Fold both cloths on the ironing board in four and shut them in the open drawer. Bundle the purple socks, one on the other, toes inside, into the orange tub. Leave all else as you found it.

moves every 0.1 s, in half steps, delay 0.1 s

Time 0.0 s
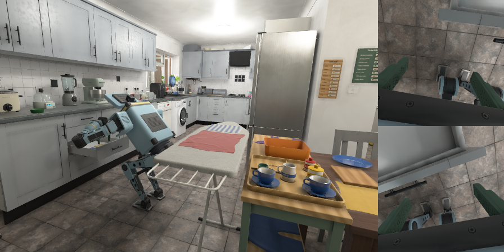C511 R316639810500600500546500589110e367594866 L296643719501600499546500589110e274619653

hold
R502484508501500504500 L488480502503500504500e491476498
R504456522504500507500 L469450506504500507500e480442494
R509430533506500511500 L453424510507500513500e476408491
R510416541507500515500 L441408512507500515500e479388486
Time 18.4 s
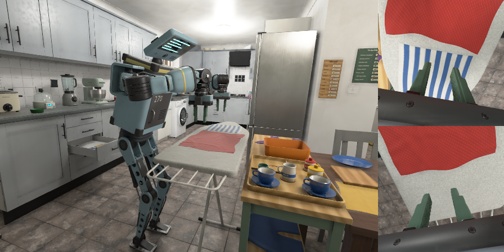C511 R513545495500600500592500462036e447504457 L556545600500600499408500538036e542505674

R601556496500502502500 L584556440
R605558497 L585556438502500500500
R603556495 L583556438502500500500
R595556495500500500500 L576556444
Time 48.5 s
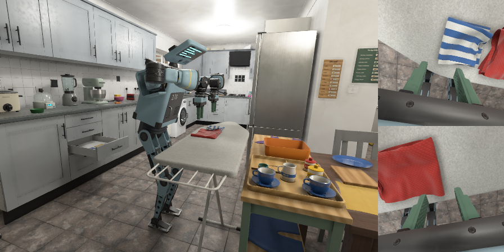C511 R516552556500600501464501407048e455487510 L548552638500600499464499407048e566487712

R527572503504500499500e527524505 L519572484496500503500
R517558503 L510558490
R508550500502500498500 L505552495
R504548499 L501550496
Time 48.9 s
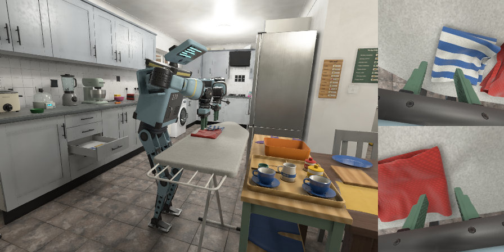C511 R522568557500600504464503407048e462492511 L552568634498600497464497407048e567495709

R500548500 L502548498
R500544500 L502542500
R500526500 L500526502
hold
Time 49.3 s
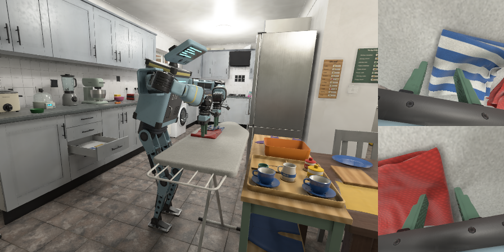C511 R522578557501600504464504407048e463497511 L552578634498600497464496407048e567501708

hold
hold
hold
R500502500 L500502500
R500504500 L500504500
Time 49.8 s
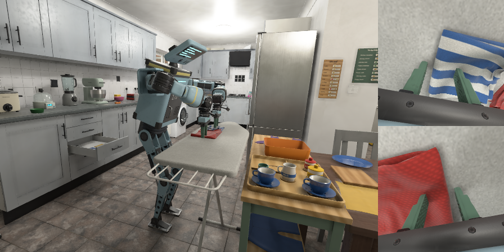C511 R522579557501600504464504407048e463498511 L552579634498600497464496407048e567502708

R500506500 L500506498
R500506502 L500506498
R500506502 L500506500
R500504500500500500490 L500504500500500500490
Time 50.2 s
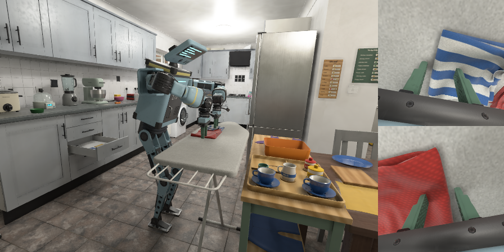C511 R522580557501600504464504407048e464498512 L552580634498600497464496407048e567503708

R501502504 L497504496
R504502507500500500482 L496504493500500500482
R504504507 L496504493
R503504505498500500490 L496504493500500500490
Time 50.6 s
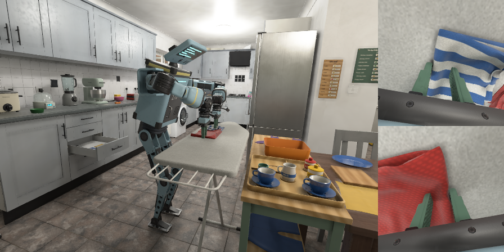C511 R523580558502600504464505407029e465498512 L552581633498600496464496407029e567503707

R504504509 L496506491
R504504507500500502490 L498506492502500500490
R504504509 L496506491
R504506507500500500495 L496506493500500500495
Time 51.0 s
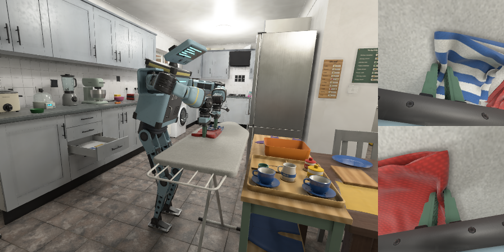C511 R523580560501600504464504407010e466499512 L551581631498600496464496407010e566503705

R504506509500500500495 L496504491500500500495
R502506510 L496506491
R501508506
R500506502 L499504496
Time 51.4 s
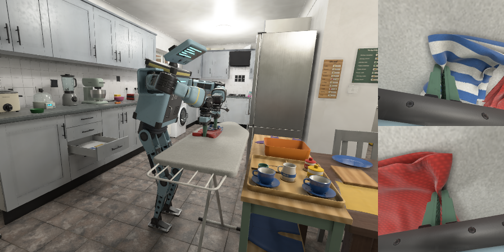C511 R524580561501600504464504407005e468498513 L550580630499600497464497407004e566504703

hold
R500506502500500500490
hold
hold
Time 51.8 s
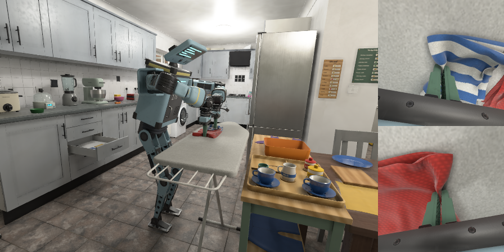C511 R524579561501600503464504407005e468498513 L550580629499600497464497407004e566504703

R504474509 L496480491
R508442519498500502500 L492454483502502500500
R511420524 L492434479504504497500
R510416527496498503500 L490430482504508499500
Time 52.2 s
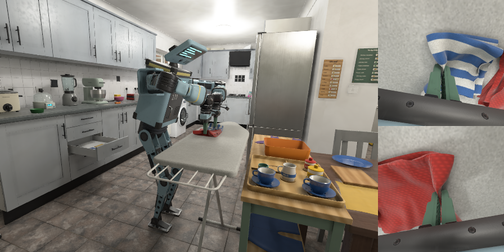C511 R525573563501600503464503407005e469496513 L550576627499600497463497407004e567501702

R509412525496494501500e518454511 L492424483502518500500
R509410523498488500500e515452511 L495424487502528500500
R508408521500484502500e510454510 L504432497502540500500
R508406521500478500500 L513444512500550500500
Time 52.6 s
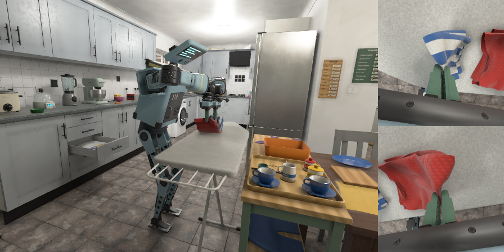C511 R527554569500600501468501405005e473487515 L548559624500600499452499413004e566493698

R510408518500464500500 L522462526500554500500e503480532
R513412516500452500500 L530474535500556500500e502484540
R517436511500442500500 L533484540502556500500e501492545
R519458504498434500500 L534488544502556500500e500498549
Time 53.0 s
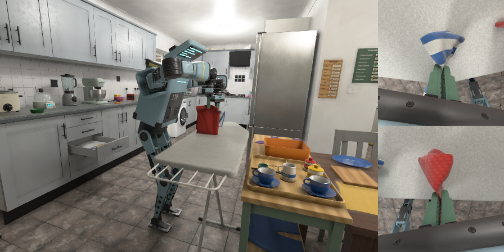C511 R529534573500600501494501400005e475478518 L552550629499600499421499438004e567488704

R518476500500432500500 L534490544500556500500e499502547
R518486500500432500500 L534492544500556500500e498500549
R518490498500432500500 L534492544502556498500
R520486498500432498500 L536490544502556498500
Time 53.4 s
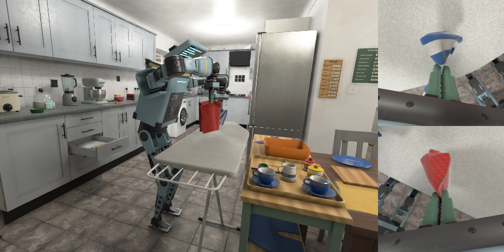C511 R533527573499600501542501409005e478477520 L560548638499600499403499476004e566488715

R520490498500432500500 L534492544502556500500
R518488498500432500500 L533490542500554500500
R516490499500438500500e512498508 L530492539500550500500
R514490499500448498500e510494508 L525494532502542500500
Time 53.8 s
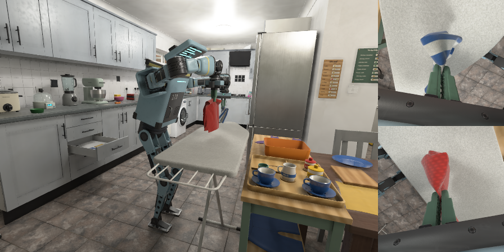C511 R538524573499600501581501442005e481478522 L567545648500600499402500518004e565488725

R508494500500470498500 L514496518502524500500
R504498499500490500500
L500500500500500500500
hold
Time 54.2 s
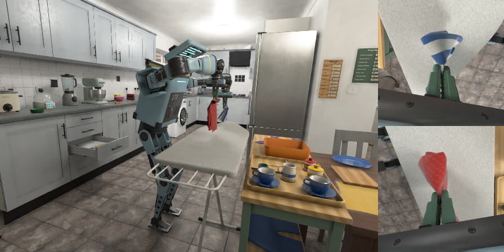C511 R540523573500600501593500464005e482477523 L570544652500600500407500537004e564488729

hold
hold
hold
hold
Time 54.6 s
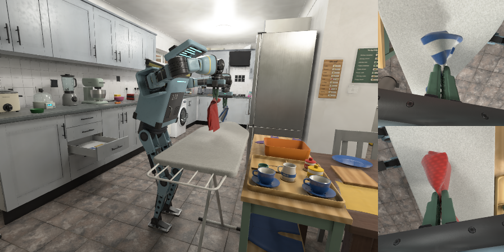C511 R540523573500600501593501464005e482477523 L570544652500600500407500536004e564488729

hold
hold
hold
R500500500500498500500
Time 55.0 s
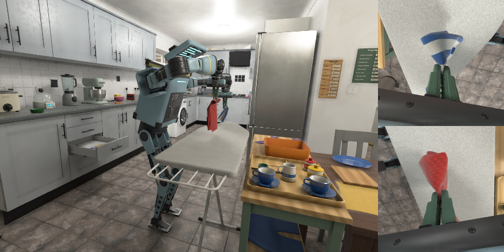C511 R540523573500600501593501464005e482477523 L570544652500600500407500536004e564488729

hold
hold
hold
hold
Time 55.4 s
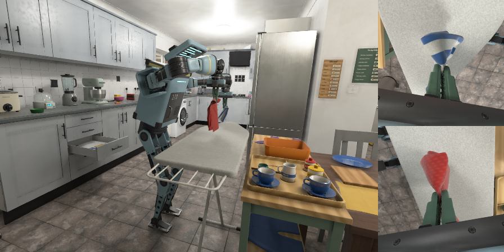C511 R540523573500600501593501464005e482477523 L570544652500600500407500536004e564488729

hold
hold
hold
hold
